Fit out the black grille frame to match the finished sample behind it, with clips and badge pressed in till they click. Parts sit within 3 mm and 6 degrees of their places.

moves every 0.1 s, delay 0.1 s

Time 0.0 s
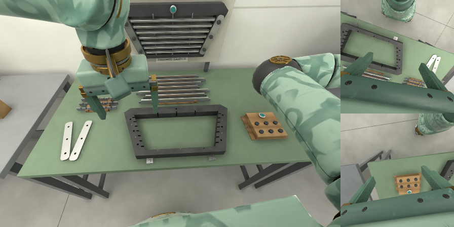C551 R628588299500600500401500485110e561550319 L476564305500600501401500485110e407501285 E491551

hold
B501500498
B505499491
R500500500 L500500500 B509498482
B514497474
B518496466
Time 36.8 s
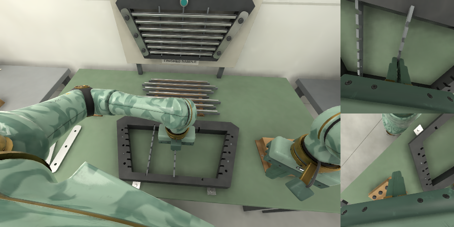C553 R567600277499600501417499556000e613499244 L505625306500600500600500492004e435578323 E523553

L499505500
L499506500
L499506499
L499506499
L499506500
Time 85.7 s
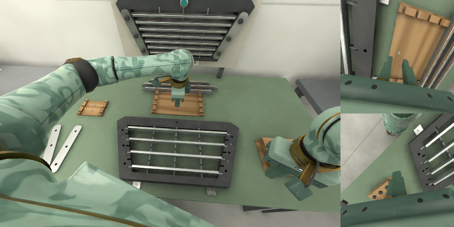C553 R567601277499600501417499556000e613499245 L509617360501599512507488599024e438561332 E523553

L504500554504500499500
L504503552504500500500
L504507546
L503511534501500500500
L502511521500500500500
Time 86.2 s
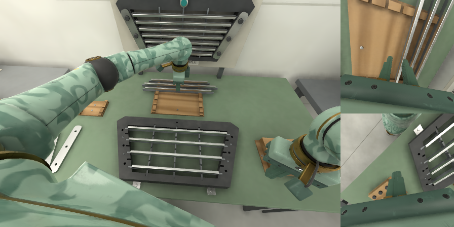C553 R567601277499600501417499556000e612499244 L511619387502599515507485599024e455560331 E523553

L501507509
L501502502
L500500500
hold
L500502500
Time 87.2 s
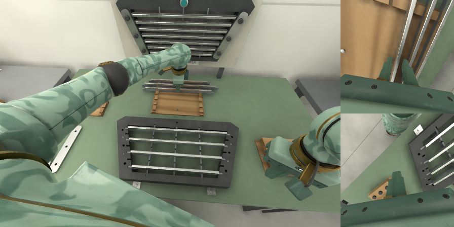C553 R567601277499600501417499556000e613499244 L512628391502598518507482598024e459563330 E523553

L500503500
hold
L499499500500500500476
hold
hold
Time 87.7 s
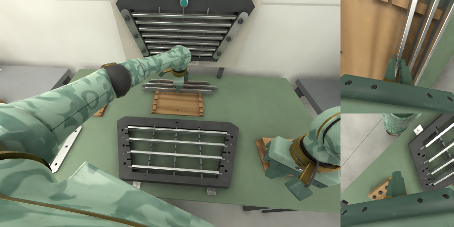C553 R567601277499600501417499556000e613499245 L512629391502598518507482598008e461564329 E523553

hold
hold
L500491501
L500480500
L500469490
L498464476
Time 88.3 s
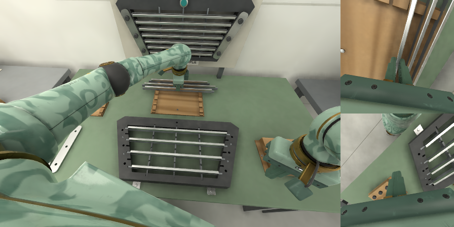C553 R567601277499600501417499556000e612499244 L512626391502598518507482598008e459563330 E523553

L497471460498500500500
L496484449496500500500
L496495444495500501500
L496499443495500501500e477499500
L497500442494500501500
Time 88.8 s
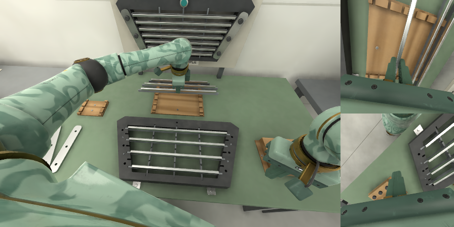C553 R567601277499600500417499556000e613500244 L510614371503599516507484598008e442562332 E523553

L496500442494500500500
L496500442495500500500
L496500442495501501500
L497500441495501501500
L497500442495500501500
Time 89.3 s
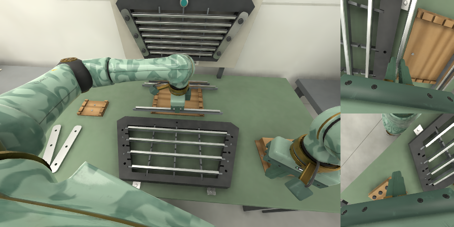C553 R567601277499600501417499556000e613499244 L508615339502600508508492599008e434561331 E523553

L497500443495500501500
L496500445495500500500
L497503450496500500500
L497507458
L499510471497500501500e505512497
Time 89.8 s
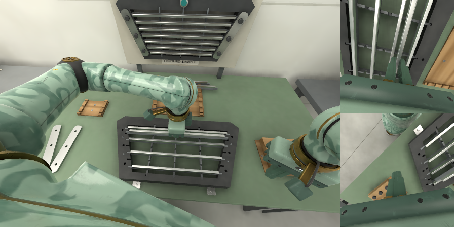C553 R567601277499600501417499556000e613499244 L506616314502600502507498600008e435561331 E523553

L499512485496500500500
L499509494
hold
hold
hold
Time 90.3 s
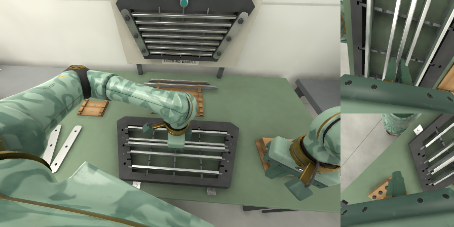C553 R567601277499600501417499556000e613499244 L505620306501600498507502600008e436566330 E523553

L501500500
L501502501502500499500
L501503501503500498500
L500503500
L499503499
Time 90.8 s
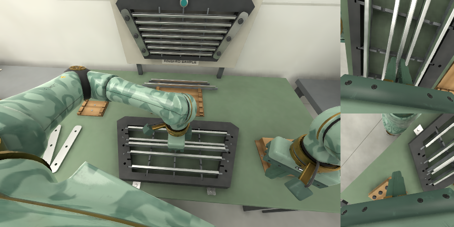C553 R567601277499600501417499556000e613499244 L506621306503600500507500600008e436567329 E523553

L498502500
L498501500
L499502500500500501500
L500504499500500502500
L500505500
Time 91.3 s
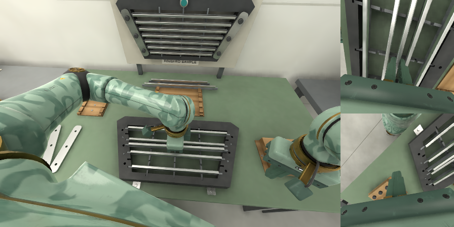C553 R567601277499600501417499556000e613499244 L505623306503600501507499600008e435568329 E523553

L500505500
L500505500
L501505499
L501505499
L500506499
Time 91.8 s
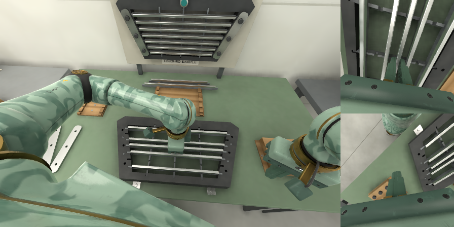C553 R567601277499600501417499556000e613499245 L506626306501600501507499600008e436569328 E523553

L499506500
L499507500
L500500500500500500500
hold
hold
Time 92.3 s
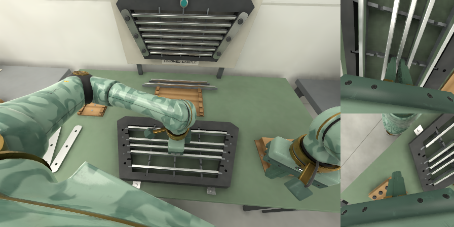C553 R567601278499600501417499556000e613500245 L506626306501600501507499600008e436570329 E523553

hold
hold
hold
L499500500500500500510
L499500500500500500507
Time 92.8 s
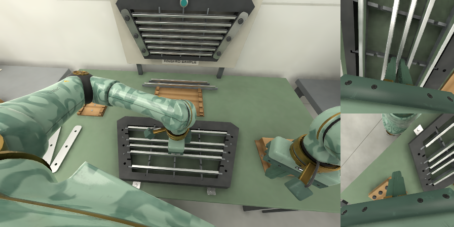C553 R567601277499600501417499556000e613499244 L506626306501600501507499600018e436570328 E523553

hold
hold
L500496499
L501486499
L501478504501500500500
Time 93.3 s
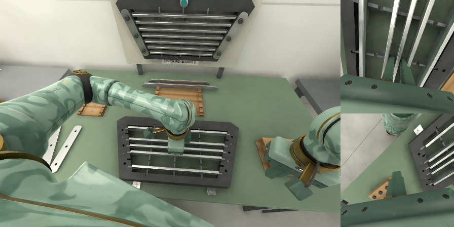C553 R567601277499600501417499556000e613499244 L505625306501600501507499600015e436569328 E523553

L502477517502500500500
L503483532503500500500
L504492545504500500500
L504497552505500500510
L504500555506500500500e497501499
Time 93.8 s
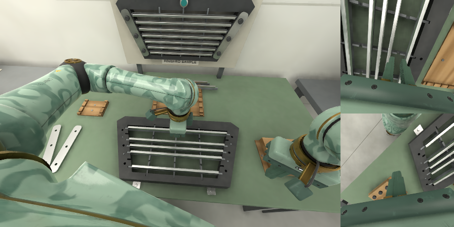C553 R567601277499600501417499556000e613499244 L507617321501600506508494600017e435562331 E523553

L504500557507499499500e500503499
L504500555507499499500e502503499
L504499556507500499500
L504499556507500500500
L504500557507500500500
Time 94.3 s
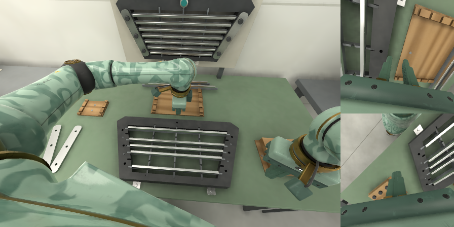C553 R567601277499600501417499556000e613500245 L510617350502599516507484598025e436563331 E523553

L505499556507500499500
L505499556507500499500
L505499556507500499500
L505500555507500499500
L505503553506500499500
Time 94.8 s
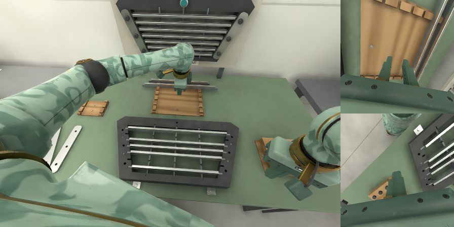C553 R567601277499600501417499556000e613500245 L512617379503597526506474596025e445562332 E523553

L504507546505500500500
L503512535502500500500
L502513522
L501508510500501500500
hold
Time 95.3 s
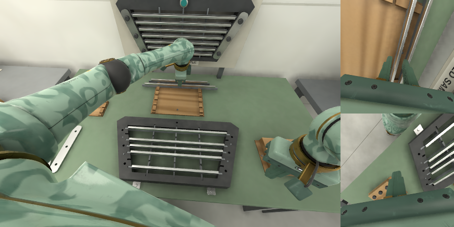C553 R567601277499600501417499556000e612500245 L514622397503596528506471596025e461561330 E523553

hold
hold
L500507502502500499500
L500514505503500499500
L500518506503500500500
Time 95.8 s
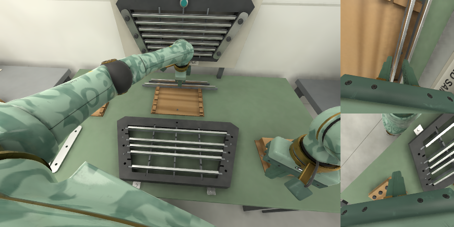C553 R567601277499600501417499556000e613500245 L514624398504595530507470595025e462561330 E523553

L501516505
L501510503
L500504502
hold
hold
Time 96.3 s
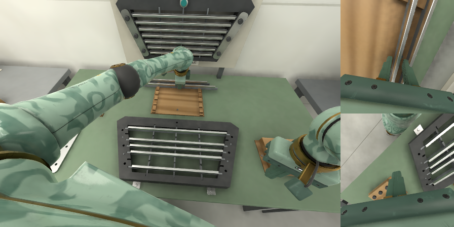C553 R567601277499600501417499556000e613500245 L514629400503595532507468595025e467563327 E523553

hold
L500499499500500500475
hold
hold
hold
L499493503
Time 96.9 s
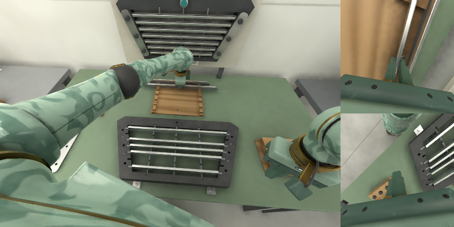C553 R567601278499600501417499556000e613500245 L515630399503595530507469595008e468563328 E523553

L499483502
L499470495
L499463483
L497468468498501500500e459495509
L495480456495500500500
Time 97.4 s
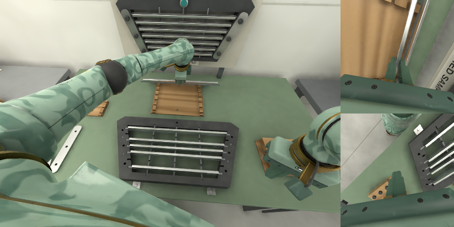C553 R567601277499600500417499556000e613500244 L514618395504595532507468594008e458562330 E523553

L495492448492500501500
L495497444491500501500
L495499444491500501500
L495501444492500501500
L495501444492500501500
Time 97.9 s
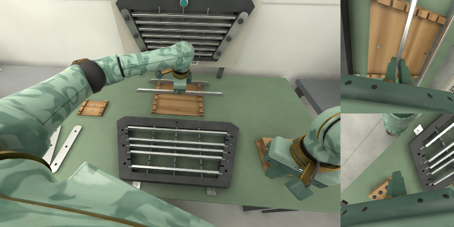C553 R567601277499600501417499556000e613499244 L511614368503598521507479597008e442562332 E523553

L495500444491500501500
L495500444491500501500
L495500444492500501500
L496500445492500501500
L496500447491500501500
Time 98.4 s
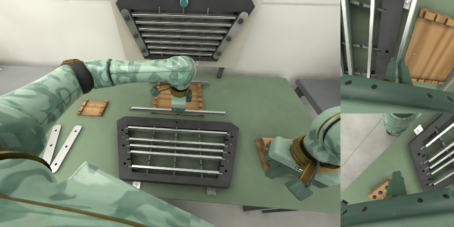C553 R567601277499600500417499556000e613499244 L509615340502600509508491599008e435562331 E523553

L496503452493500501500
L496506458496500500500
L497509470498500500500
L498512482497500500500
L500510492496500500500
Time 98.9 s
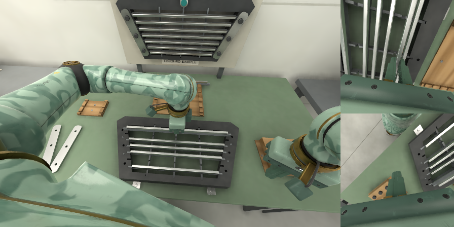C553 R567601277499600501417499556000e613499245 L507618320501600501508499600008e434563331 E523553

L500505497
hold
hold
L501501500501500500500
L502503500503500499500
